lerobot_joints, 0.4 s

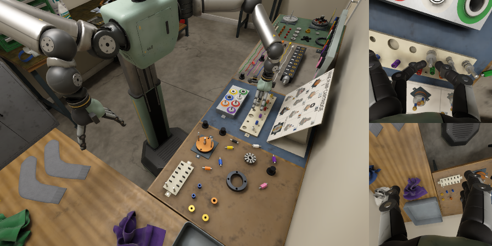R joints 17 131 -13 130 -68 34 36, 325 -455 1267, 0 0 -100, 0 100 0, 126, tips 0 -75 145, 23 74 147, 0 74 147, -23 74 147. L joints 91 49 -120 83 -59 6 55, 552 372 951, 1 -4 -100, -35 94 -4, 16, tips 0 18 144, 23 -103 129, 0 -16 146, -23 -102 129. Torso joints 896. Base. Camera 822 -515 1789, -46 42 -78, 73 68 -6
{"right_j1.pos": 16.8, "right_j2.pos": 131.2, "right_j3.pos": -12.8, "right_j4.pos": 129.6, "right_j5.pos": -68.1, "right_j6.pos": 34.3, "right_j7.pos": 35.6, "right_grip.pos": 100, "right_thumb_x.pos": 0.0, "right_thumb_y.pos": -75.3, "right_thumb_z.pos": 145.1, "right_index_x.pos": 23.0, "right_index_y.pos": 73.6, "right_index_z.pos": 146.7, "right_middle_x.pos": 0.0, "right_middle_y.pos": 73.6, "right_middle_z.pos": 146.7, "right_ring_x.pos": -23.0, "right_ring_y.pos": 73.6, "right_ring_z.pos": 146.7, "left_j1.pos": 90.8, "left_j2.pos": 49.4, "left_j3.pos": -120.5, "left_j4.pos": 82.5, "left_j5.pos": -58.6, "left_j6.pos": 6.0, "left_j7.pos": 54.8, "left_grip.pos": 13, "left_thumb_x.pos": 0.0, "left_thumb_y.pos": 18.4, "left_thumb_z.pos": 144.2, "left_index_x.pos": 23.0, "left_index_y.pos": -102.7, "left_index_z.pos": 129.2, "left_middle_x.pos": 0.0, "left_middle_y.pos": -15.7, "left_middle_z.pos": 145.8, "left_ring_x.pos": -23.0, "left_ring_y.pos": -102.5, "left_ring_z.pos": 129.3, "t1.pos": 896.4, "forward.pos": 0.0, "left.pos": 0.0, "turn_left.pos": 0.0}

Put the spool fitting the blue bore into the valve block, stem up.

{"right_j1.pos": 16.9, "right_j2.pos": 131.2, "right_j3.pos": -12.8, "right_j4.pos": 129.7, "right_j5.pos": -68.1, "right_j6.pos": 34.3, "right_j7.pos": 35.6, "right_grip.pos": 100, "right_thumb_x.pos": 0.0, "right_thumb_y.pos": -75.3, "right_thumb_z.pos": 145.1, "right_index_x.pos": 23.0, "right_index_y.pos": 73.6, "right_index_z.pos": 146.8, "right_middle_x.pos": 0.0, "right_middle_y.pos": 73.6, "right_middle_z.pos": 146.8, "right_ring_x.pos": -23.0, "right_ring_y.pos": 73.6, "right_ring_z.pos": 146.8, "left_j1.pos": 89.7, "left_j2.pos": 49.1, "left_j3.pos": -120.4, "left_j4.pos": 82.0, "left_j5.pos": -57.6, "left_j6.pos": 5.6, "left_j7.pos": 54.7, "left_grip.pos": 5, "left_thumb_x.pos": 0.0, "left_thumb_y.pos": 12.2, "left_thumb_z.pos": 144.7, "left_index_x.pos": 23.0, "left_index_y.pos": -102.6, "left_index_z.pos": 129.3, "left_middle_x.pos": 0.0, "left_middle_y.pos": -9.8, "left_middle_z.pos": 146.5, "left_ring_x.pos": -23.0, "left_ring_y.pos": -102.4, "left_ring_z.pos": 130.1, "t1.pos": 896.4, "forward.pos": 0.0, "left.pos": 0.2, "turn_left.pos": 0.0}
